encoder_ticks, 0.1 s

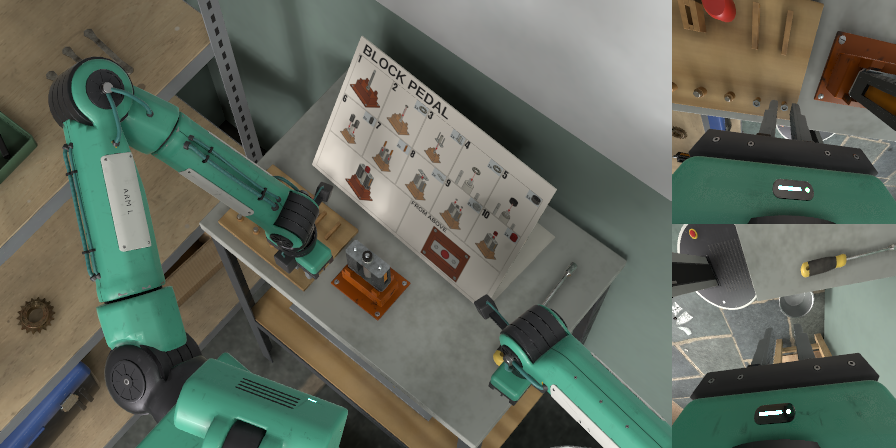R joints 122 41 -110 127 -69 77 -11, 425 -144 203, -1 1 -100, 100 0 -1, 29. L joints -50 131 24 135 86 -49 72, 397 286 32, 0 0 -100, 0 -100 0, 19. Torso joints 605. Base. Camera -24 -319 1857, 26 31 -91, 65 -75 -7
3433,2519,797,3496,1260,2929,1926,29,1481,3540,2322,3580,3025,1492,2872,19,605,0,0,2048

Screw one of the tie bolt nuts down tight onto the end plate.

3433,2519,797,3495,1260,2930,1926,29,1481,3540,2323,3578,3029,1492,2869,0,605,0,0,2048
